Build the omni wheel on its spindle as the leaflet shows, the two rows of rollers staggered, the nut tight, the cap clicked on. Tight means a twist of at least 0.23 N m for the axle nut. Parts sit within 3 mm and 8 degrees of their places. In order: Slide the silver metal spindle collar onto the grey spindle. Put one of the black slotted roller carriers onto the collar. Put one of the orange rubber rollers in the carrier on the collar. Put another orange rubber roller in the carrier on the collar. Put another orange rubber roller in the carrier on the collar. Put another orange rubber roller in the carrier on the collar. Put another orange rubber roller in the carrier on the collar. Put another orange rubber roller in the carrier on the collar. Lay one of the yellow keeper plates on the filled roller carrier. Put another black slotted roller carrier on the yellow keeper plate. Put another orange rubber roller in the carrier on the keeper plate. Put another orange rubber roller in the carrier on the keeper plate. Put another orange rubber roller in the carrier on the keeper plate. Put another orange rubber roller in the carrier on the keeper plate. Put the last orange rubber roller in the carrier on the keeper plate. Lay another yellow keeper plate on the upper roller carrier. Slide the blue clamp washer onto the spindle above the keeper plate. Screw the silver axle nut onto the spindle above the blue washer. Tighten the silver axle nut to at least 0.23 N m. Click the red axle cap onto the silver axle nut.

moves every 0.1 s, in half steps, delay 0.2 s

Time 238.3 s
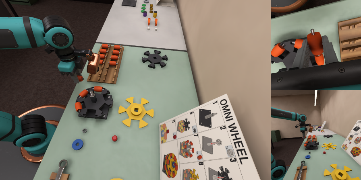C553 R438623354500600501509499600025

R569490380
R579490384
R574504393498498499500
R565524411
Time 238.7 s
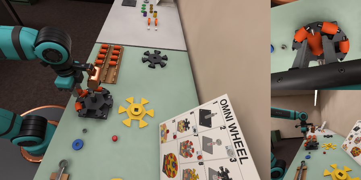C553 R444621334500600501509499600025

R545542436
R526546462
R513536482
hold
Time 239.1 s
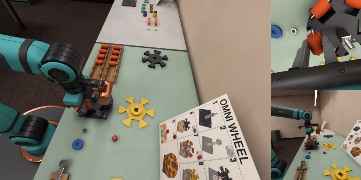C553 R455624319500600501508499600025

hold
hold
hold
hold
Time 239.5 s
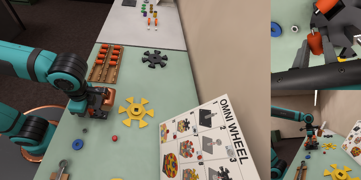C553 R457628316500600501508499600025

R500510500
R500520500
R500528500
R497528500
R497526500
